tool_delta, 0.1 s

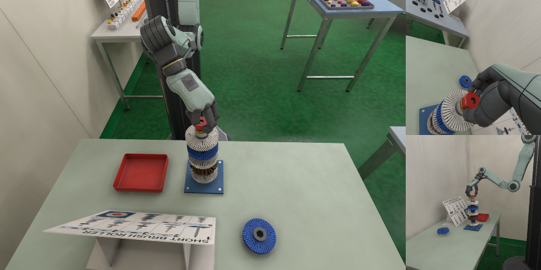R -23 447 445, 0 100 0, 67 0 -74, 38, tips 19 27 149, 31 83 150, 8 85 150, -14 52 67. Base. Camera 783, -3 75 66, 100 4 0

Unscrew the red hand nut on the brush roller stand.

R500500500500500457486t500507499i500497500m500497499r500500500 B500500500
